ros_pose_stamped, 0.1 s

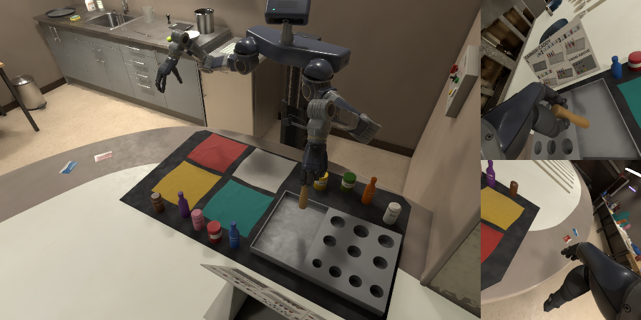R 420 -421 259, 0 0 -100, 100 0 0, 96, tips 15 -12 123, 21 106 124, 4 106 125, -13 107 122, -28 104 102. L 521 469 259, 0 0 -100, -87 -50 0, 15, tips 15 -28 124, 24 -59 126, 6 -58 125, -10 -43 56, -22 -42 51. Base. Camera 1154 815 989, -51 -53 -67, -69 72 -4
right_pose: {position: {x: 0.4200, y: -0.4210, z: 0.2589}, orientation: {x: -0.707, y: -0.708, z: 0.000, w: 0.000}}
right_gripper: {position: 0.0960}
right_thumb: {thumb_x: 0.0149, thumb_y: -0.0120, thumb_z: 0.1231}
right_index: {index_x: 0.0211, index_y: 0.1057, index_z: 0.1242}
right_middle: {middle_x: 0.0039, middle_y: 0.1063, middle_z: 0.1253}
right_ring: {ring_x: -0.0125, ring_y: 0.1067, ring_z: 0.1216}
right_little: {little_x: -0.0281, little_y: 0.1044, little_z: 0.1022}
left_pose: {position: {x: 0.5212, y: 0.4695, z: 0.2586}, orientation: {x: 0.866, y: -0.500, z: 0.001, w: 0.002}}
left_gripper: {position: 0.0154}
left_thumb: {thumb_x: 0.0150, thumb_y: -0.0279, thumb_z: 0.1242}
left_index: {index_x: 0.0240, index_y: -0.0587, index_z: 0.1258}
left_middle: {middle_x: 0.0057, middle_y: -0.0580, middle_z: 0.1249}
left_ring: {ring_x: -0.0097, ring_y: -0.0434, ring_z: 0.0556}
left_little: {little_x: -0.0218, little_y: -0.0416, little_z: 0.0511}
base: {forward: 0.0000, left: 0.0000, turn_left: 0.000}

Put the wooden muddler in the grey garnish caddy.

right_pose: {position: {x: 0.4194, y: -0.4205, z: 0.2593}, orientation: {x: -0.707, y: -0.708, z: 0.000, w: 0.000}}
left_pose: {position: {x: 0.5206, y: 0.4700, z: 0.2588}, orientation: {x: 0.866, y: -0.500, z: 0.001, w: 0.002}}
left_gripper: {position: 0.0006}
left_thumb: {thumb_x: 0.0183, thumb_y: -0.0460, thumb_z: 0.1186}
left_index: {index_x: 0.0211, index_y: -0.0447, index_z: 0.1202}
left_middle: {middle_x: 0.0057, middle_y: -0.0531, middle_z: 0.1228}
left_ring: {ring_x: -0.0098, ring_y: -0.0436, ring_z: 0.0554}
left_little: {little_x: -0.0212, little_y: -0.0408, little_z: 0.0518}
base: {forward: 0.0473, left: 0.0058, turn_left: 0.000}
